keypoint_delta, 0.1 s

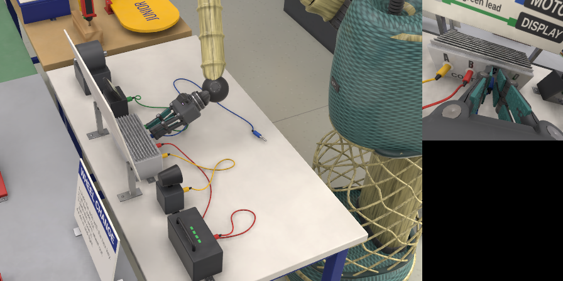R -156 1250 1443, -82 42 -40, -43 0 90, 13. Camera 1313, 1 67 74, 100 -2 0

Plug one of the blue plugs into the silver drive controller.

R492501497494498511505498488
